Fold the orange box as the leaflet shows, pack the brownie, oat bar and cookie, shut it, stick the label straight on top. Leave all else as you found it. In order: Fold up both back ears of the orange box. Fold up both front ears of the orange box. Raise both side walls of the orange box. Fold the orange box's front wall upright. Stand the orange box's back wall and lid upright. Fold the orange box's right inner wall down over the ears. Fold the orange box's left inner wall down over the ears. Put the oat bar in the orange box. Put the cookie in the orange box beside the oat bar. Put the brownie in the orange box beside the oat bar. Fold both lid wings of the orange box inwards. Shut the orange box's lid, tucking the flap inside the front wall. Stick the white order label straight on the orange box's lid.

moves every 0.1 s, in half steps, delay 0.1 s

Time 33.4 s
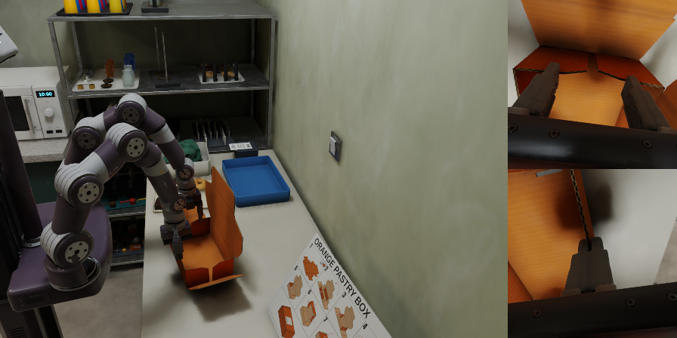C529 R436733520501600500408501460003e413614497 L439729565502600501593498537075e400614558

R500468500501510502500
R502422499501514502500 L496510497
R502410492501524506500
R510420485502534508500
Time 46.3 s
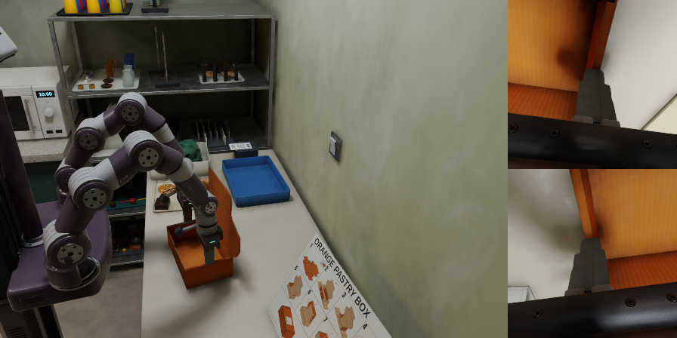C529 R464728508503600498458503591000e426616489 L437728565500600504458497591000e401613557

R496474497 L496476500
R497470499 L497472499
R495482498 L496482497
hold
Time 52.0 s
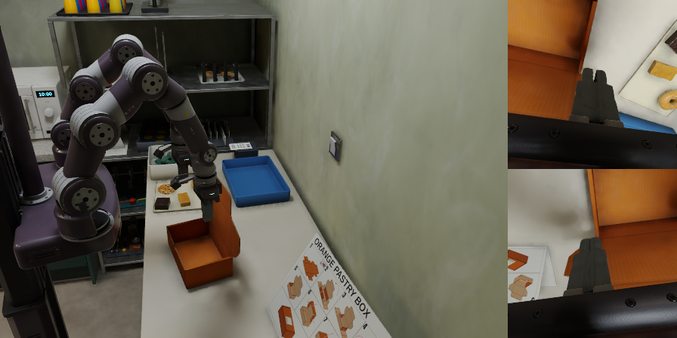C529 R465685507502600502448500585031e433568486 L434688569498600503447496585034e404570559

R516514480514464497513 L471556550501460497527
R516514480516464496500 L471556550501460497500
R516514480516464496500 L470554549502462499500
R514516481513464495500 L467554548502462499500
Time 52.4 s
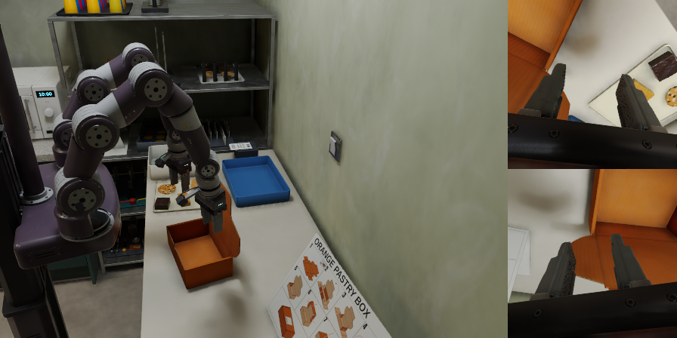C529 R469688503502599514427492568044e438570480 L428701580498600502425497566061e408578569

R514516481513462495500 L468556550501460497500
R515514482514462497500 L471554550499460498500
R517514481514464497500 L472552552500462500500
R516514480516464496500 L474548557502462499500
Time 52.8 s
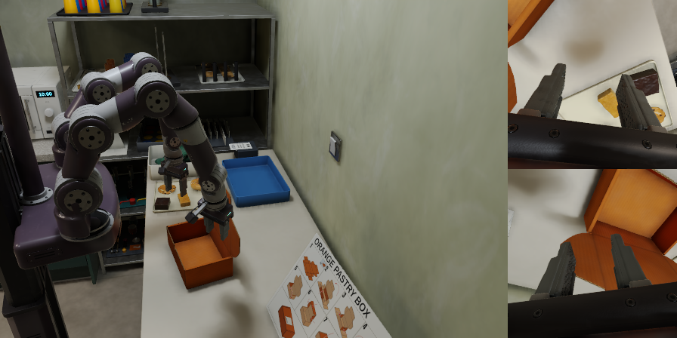C529 R473692499499597525411488545044e441575474 L422713591498600501409498541061e408588581

R514514481516464496500 L480542563502462499500
R514516481514464497500 L487530571502460499500
R516516480514464497500 L495520578502460499500
R517516481514464497500 L501512581502462499500
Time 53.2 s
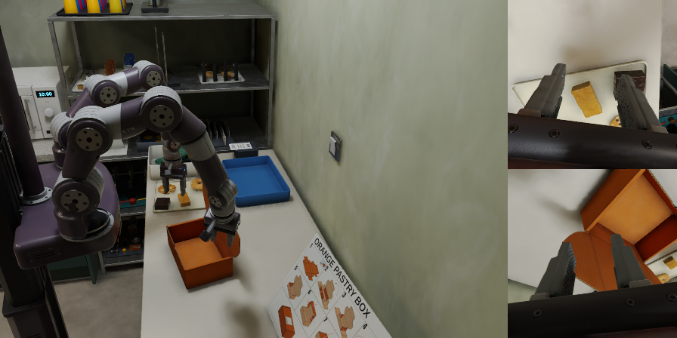C529 R476696495493593535403486518044e446582468 L419721606499600501401499513061e405596592

R517514481514464497500 L503510580502460499500
R516514480513464495500 L502512579502460499500
R516514480515464494500 L502518574501462497500
R514516481516466496500 L501536561501462497500
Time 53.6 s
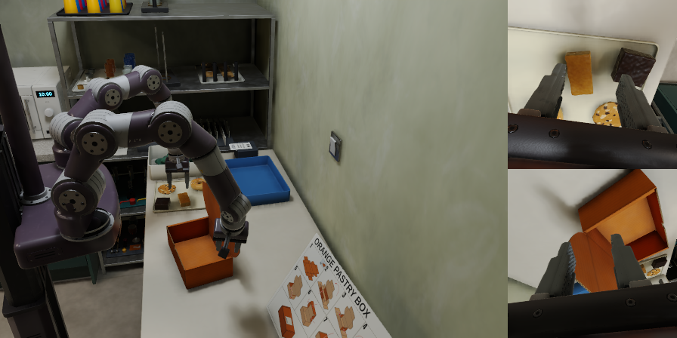C529 R481699491485589542401489489044e452589463 L420724623499600500401499484061e401603601

R515514482514468497500 L502556545502464499500
R509508488508478498500 L502560524502476499500
R503504494504490498500 L499552507502488499500
L497532499
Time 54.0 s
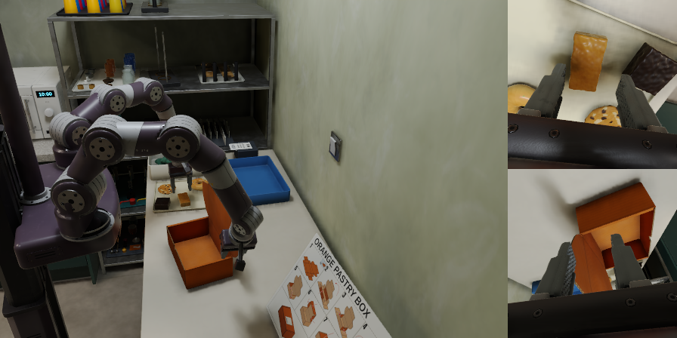C529 R483701488479587545404492472044e456594461 L420736630500600500406499465061e401616605

hold
hold
L499496498500500500500
hold
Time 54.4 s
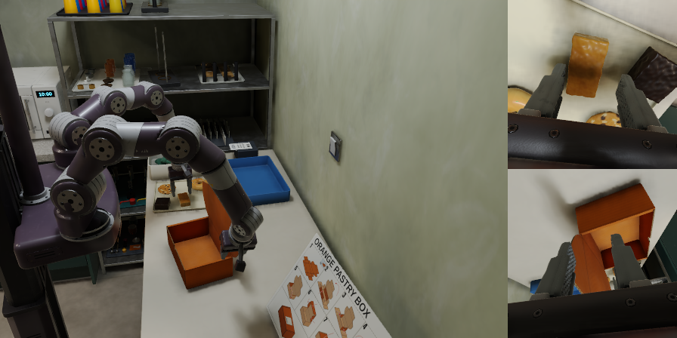C529 R483701488479587545404492472044e456594461 L420737629500600500406500465061e401617606

hold
L507512505500502500500
L512528509500504500497
L508538507
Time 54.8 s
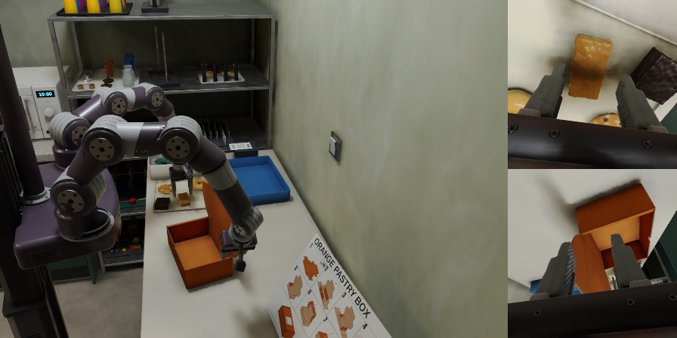C529 R483701488479587545404492472044e456594461 L421741630499600499406499466061e402621606

L504542503
L499528498502500499497
L496510497
L497500499501500497497
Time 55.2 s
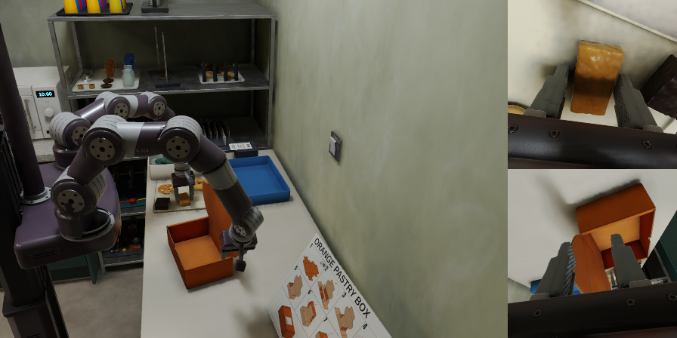C529 R483701488479587545404492472044e456594461 L422747631499600500406499467055e402627606

hold
hold
L499498498500500500497
hold
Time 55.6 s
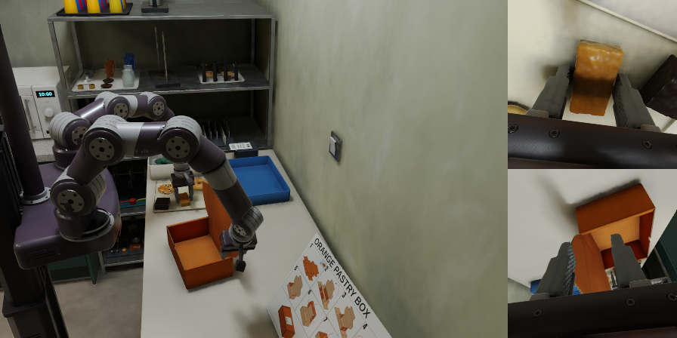C529 R483701488479587545404492472044e456594461 L422747631500600500406500467049e402627606

L499498498500500500497
hold
L499498498500500500497
hold
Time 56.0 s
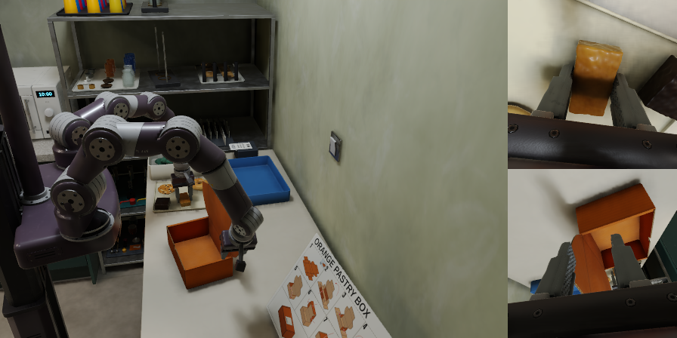C529 R483701488479587545404492472044e456594461 L422747631500600500406500467044e402627606

L497496499
L497486499
L500466500
L499432498
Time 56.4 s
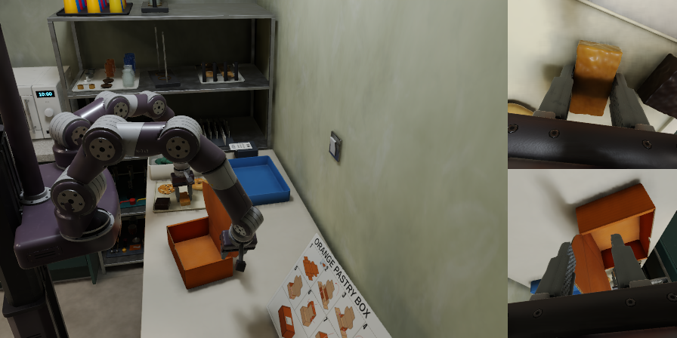C529 R483701488479587545404492472044e456594461 L422744631500600500406500467044e402624606

L498404496
L497400481500508500500
L496408463500518500500
R499498498 L493436442498528501500
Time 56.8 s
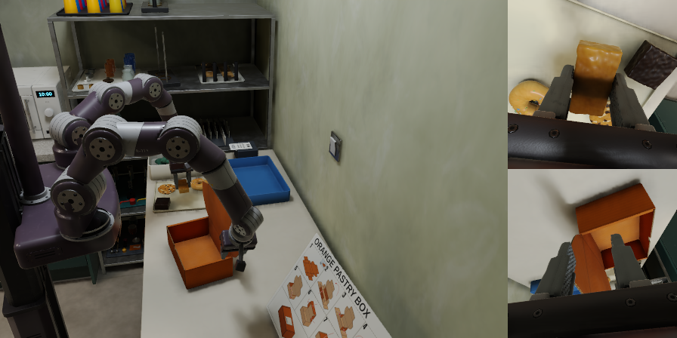C529 R483701488479587545404492472044e456594461 L422724627501600501404501473044e401605602

L493464424498536501500
L492484415498540501500
L493494413498540501500
L496498413500540500500
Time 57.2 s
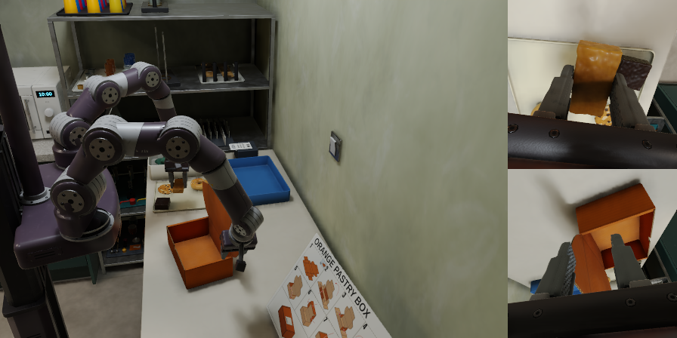C529 R483701488479587545404492472044e456594461 L420719610500600500400500500044e404596594

L500498413500540500500
L508498416498538501500
L516500416498538501500
L526500418500540500500
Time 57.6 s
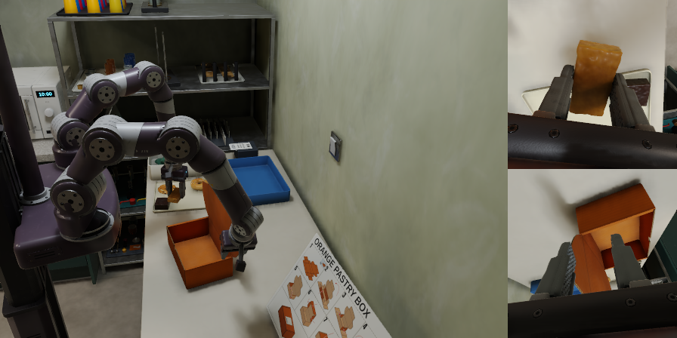C529 R483701488479587545404492472044e456594461 L423719592500600501404500529044e410594583

L532500421500540500500
L535500422498538501500
L536502423497538499500
L538502424499540498500
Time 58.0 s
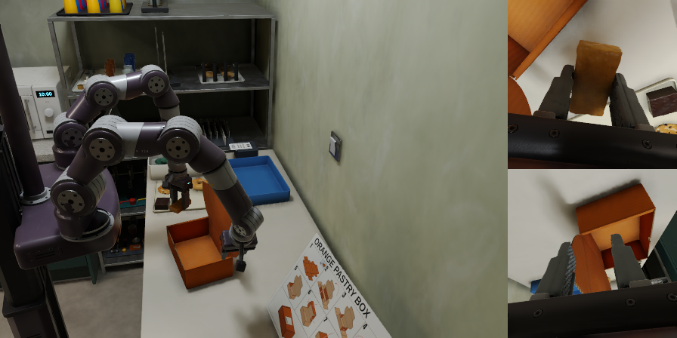C529 R483701488479587545404492472044e456594461 L430720575500600500417500556044e417594569

L538500424500540500500
L538500424500538500500
L539500422497538499500
L539500422497540499500
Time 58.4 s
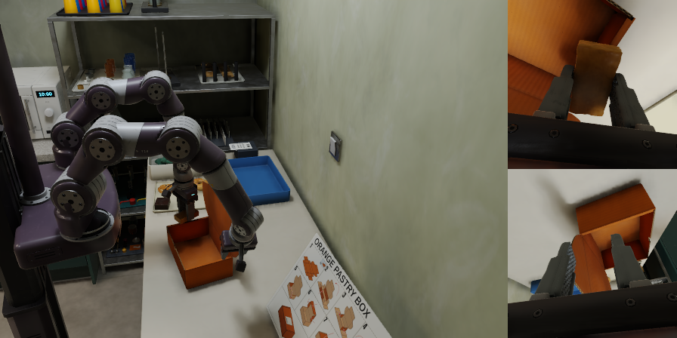C529 R483701488479587545404492472044e456594461 L439720558500600501436499577044e421595555

L538502424499538498500
L543502420499532498500
L541500421498524501500
L524500448498512501500
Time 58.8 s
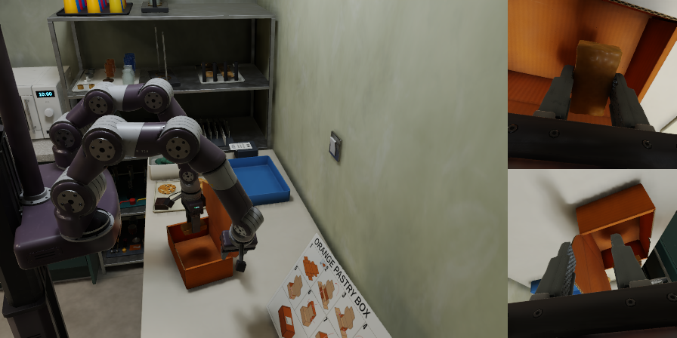C529 R483701488479587545404492472044e456594461 L448721541499600501457499590044e424598542

L508498482499504498500
hold
hold
hold
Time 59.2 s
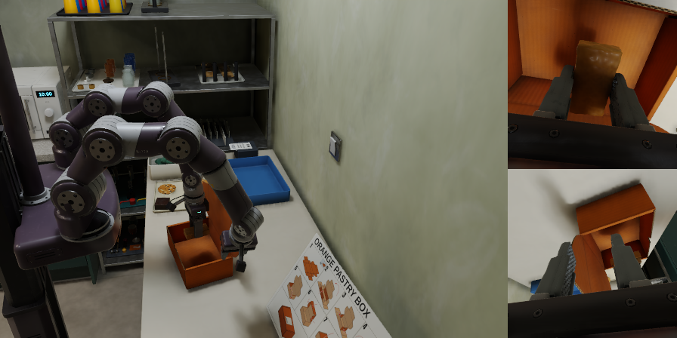C529 R483701488479587545404492472044e456594461 L449721539500600500458500591044e424598540

hold
L501542497
L501584497
L499600498
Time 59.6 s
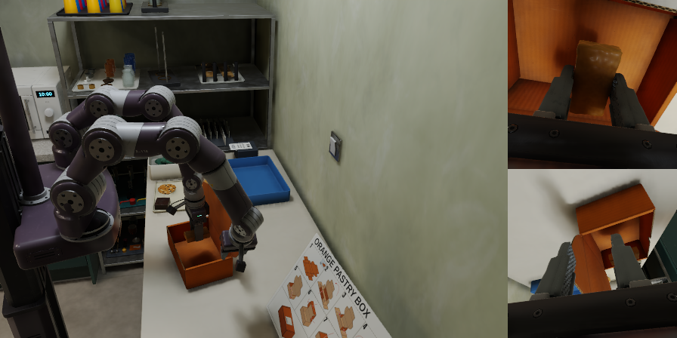C529 R483701488479587545404492472044e456594461 L450730539500600500458500591044e427607540

L498596501497500499500
L496568502
L494542501
L497522499
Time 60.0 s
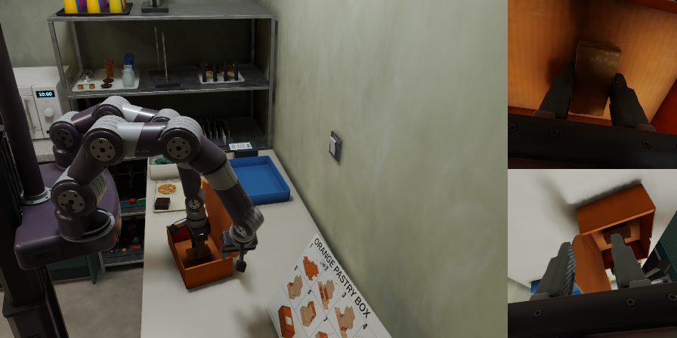C529 R483701488479587545404492472044e456594461 L449745539499600499458500591044e430621540

L498514501
L498506501
L498502501500500500511
hold
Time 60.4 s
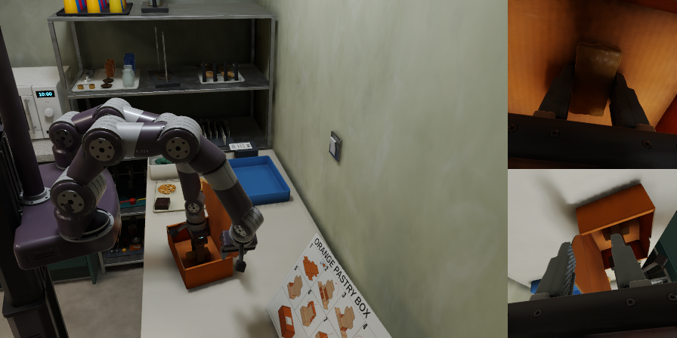C529 R483701488479587545404492472044e456594461 L449747539500600499458500591052e430623540

hold
hold
L498490501
L498452501
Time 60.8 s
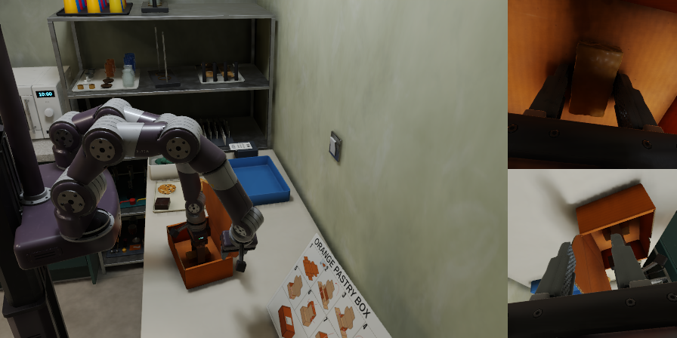C529 R483701488479587545404492472044e456594461 L450747539500600499458500591055e430623540

L498410501
L497388504
L492392511
L477414538501506502500
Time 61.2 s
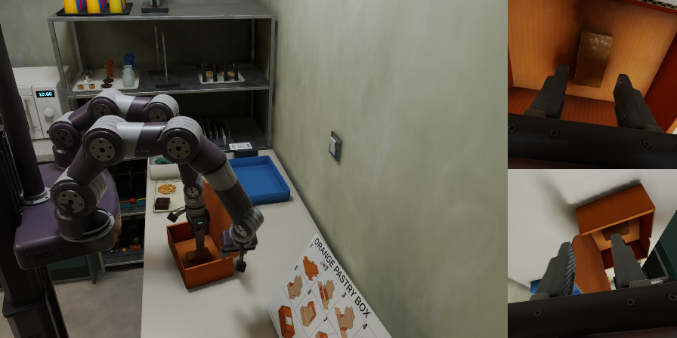C529 R483701488479587545404492472044e456594461 L449726539500600499458501591055e426603541

L463438566501512502539
L454468587500518500500
L448492597500520500500
L446502600501522502500
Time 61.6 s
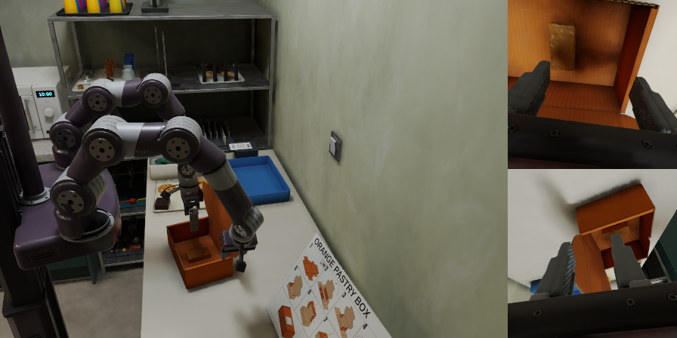C529 R483701488479587545404492472044e456594461 L440718556501600499469501595094e421594554

L445502599501522502500
L445502599500522500500
L445502599500522500500
L446502598500522500500
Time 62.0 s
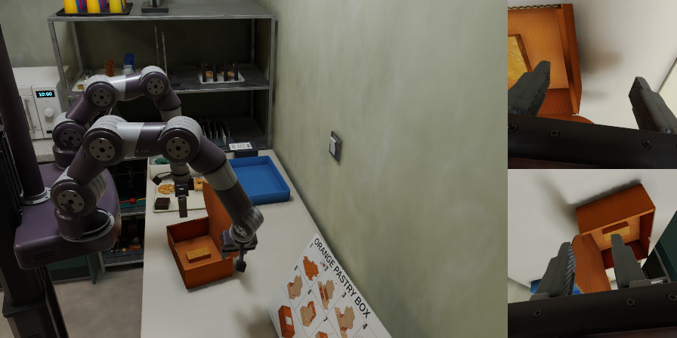C529 R483701488479587545404492472044e456594461 L429719577500600499485501599094e415594572

L446502600503522501500
L447504602503522501500
L451504602500522500500
L454506603500522500500
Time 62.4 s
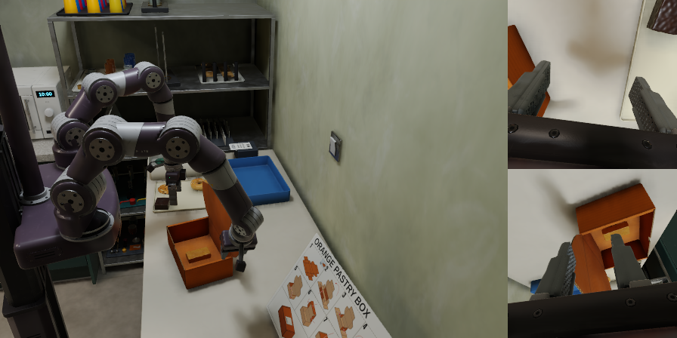C529 R483701488479587545404492472044e456594461 L419720599500600499502501600094e405595589

L455506605502520499500
Re499502503 L457506605503522501500e459518566
L459506604503522501500
L457508605503522501500
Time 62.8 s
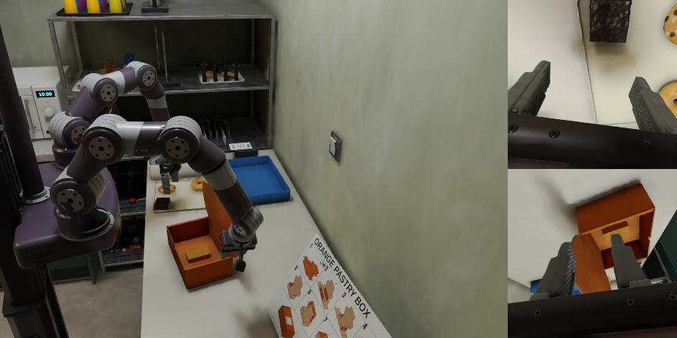C529 R483701488479587545404492472044e456594461 L410721621500600499518501598094e396599602

L457508605503522501500
L459506604502522499500
L460512602502522499500
L465538585503520501500
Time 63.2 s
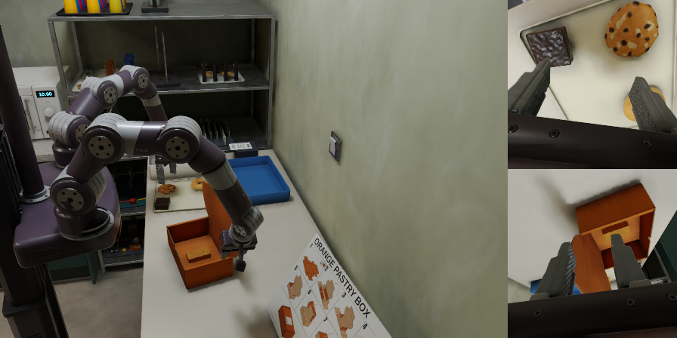C529 R483701488479587545404492472044e456595461 L402724644501600499534501594094e386607612

L474564565503518501500
L483574536503512501500
L493568513
L496540502
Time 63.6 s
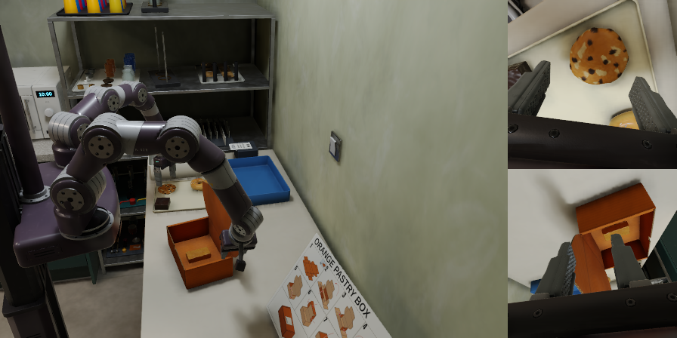C529 R483701488479587545404492472044e456595461 L398738653500600499542501591094e383623617

L497514499
hold
L498498496
L499498498
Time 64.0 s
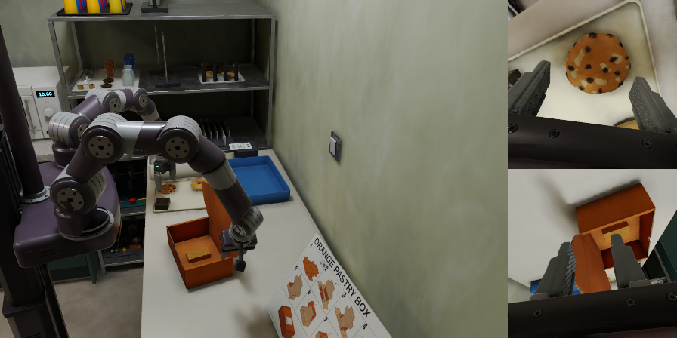C529 R483701488479587545404492472044e456595461 L398740653500600500542500591094e383625617

L497508506
L495520512
L495530507
L496530502
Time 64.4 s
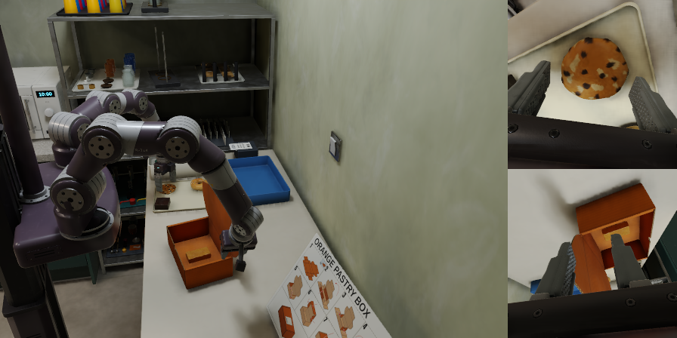C529 R483701488479587545404492472044e456595461 L397744655500600500542500591094e382630618

L499520498
L499508498
hold
L499498498
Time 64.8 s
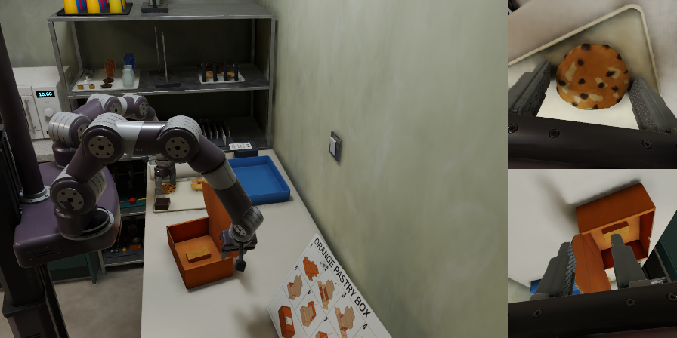C529 R483701488479587545404492472044e456595461 L397748655500600500542500591094e382633618

L499498498500500500497
L499498498500502500496
hold
L499496498502500499497
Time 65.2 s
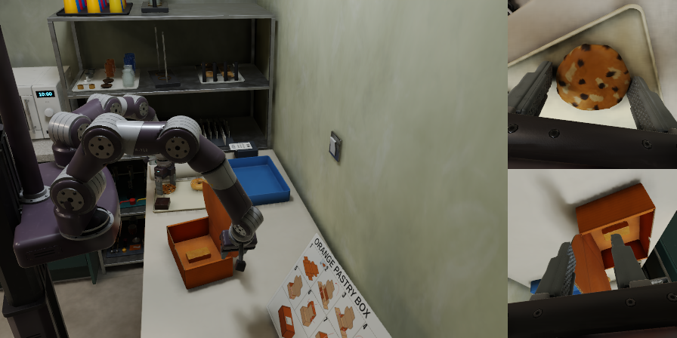C529 R483701488479587545404492472044e456595461 L397748655500600500543500590090e382633618

hold
L499498498500500500497
hold
L499498498500500500497
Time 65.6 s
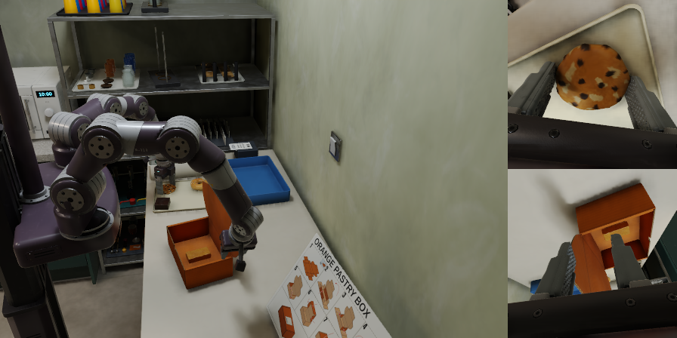C529 R483701488479587545404492472044e456595461 L397748655500600500543500590084e382633618

hold
hold
L499496498
L499484498
L499466498
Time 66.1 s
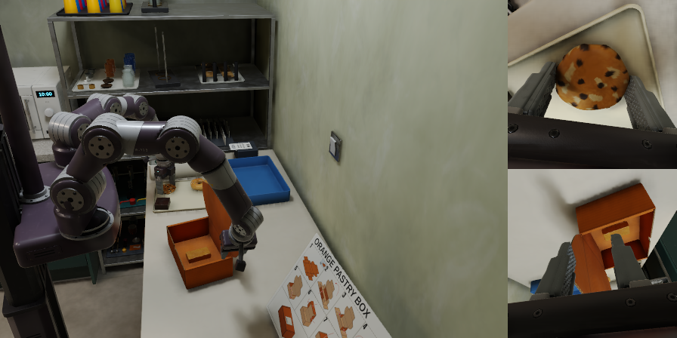C529 R483701488479587545404492472044e456595461 L397747655500600500543500590082e382632618

L499432498
L502404495
L506394481
L512402459
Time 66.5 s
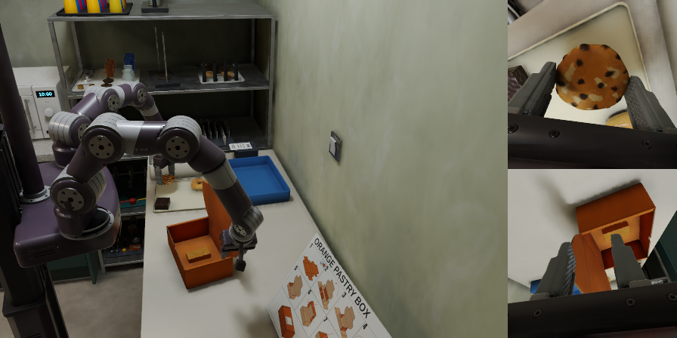C529 R483701488479587545404492472044e456595461 L398729653500600501543499590082e383614616

L524430432498506501500
L532462409498514501500
L536484398498516501500
L537494393497516499500
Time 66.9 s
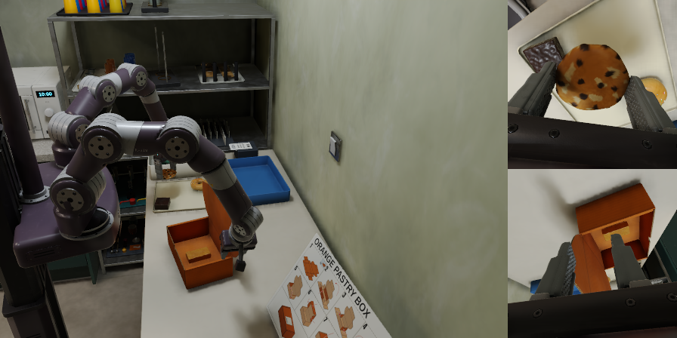C529 R483701488479587545404492472044e456595461 L405719636500600501550499587082e389600608

L535498394497518499500
L535500394498518501500
L537500393500518500500
L537498393499516498500
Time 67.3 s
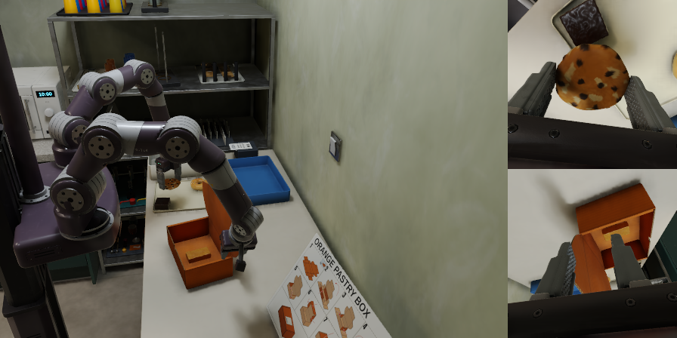C529 R483701488479587545404492472044e456595461 L413719613500600501561499580082e399596597

L538498395497516499500
L540500394497518499500
L542500397500518500500
L545500398500518500500
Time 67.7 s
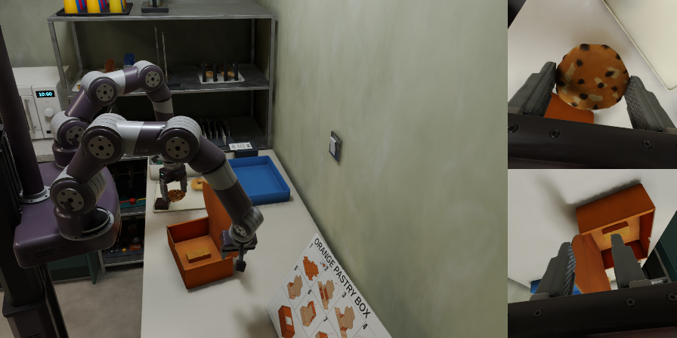C529 R483701488479587545404492472044e456595461 L422719591500600501570499571082e409594582

L547500399497518499500
L549502398497516499500
L548502401500516500500
L548500401500518500500
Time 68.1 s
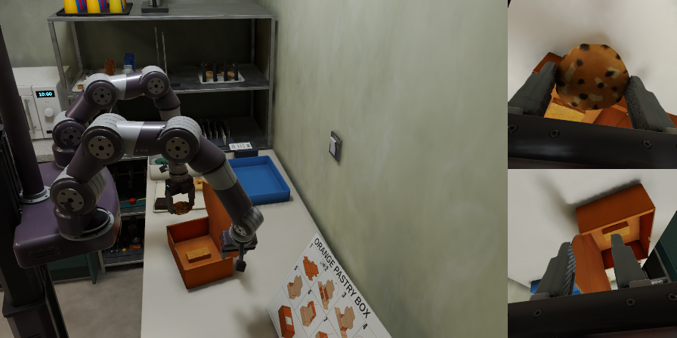C529 R483701488479587545404492472044e456595461 L433720570500600501578500562082e418594565

L549500398499518498500
L547502399497518499500
L548502401497518499500
L549500402499516498500
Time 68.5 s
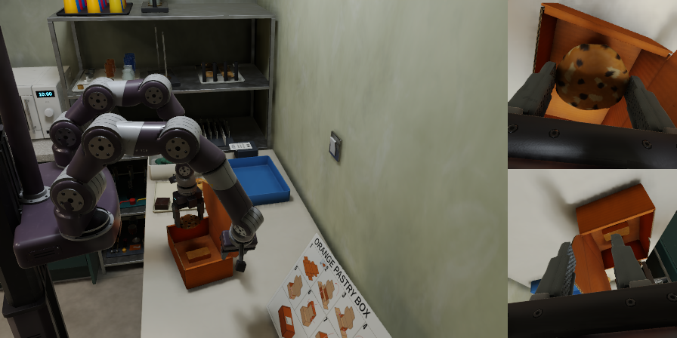C529 R483701488479587545404492472044e456594461 L443720548500600501586500551082e422596547

L550500400499516498500
L548500401497516499500
L541502412497510499500
L535500426
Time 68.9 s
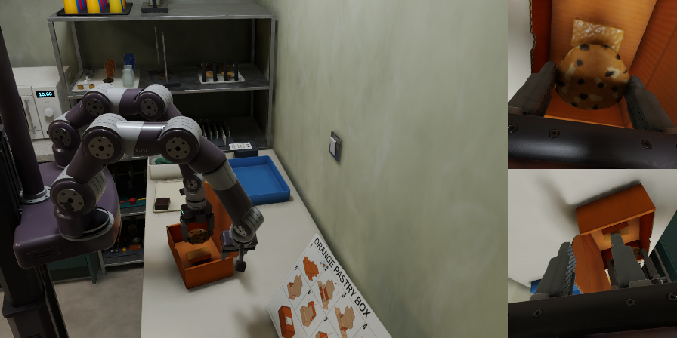C529 R483701488479587545404492472044e456594461 L454720528500600501591500542082e424600532

L520500457
hold
L500498500
hold
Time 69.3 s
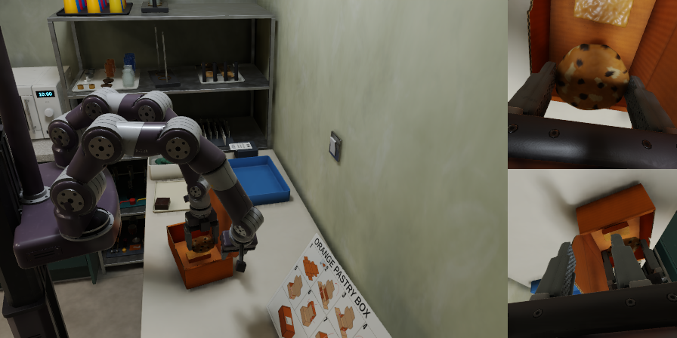C529 R483701488479587545404492472044e456594461 L456721522500600500591500542082e424602529

L498498501500502500500
hold
L498522501
L497562504
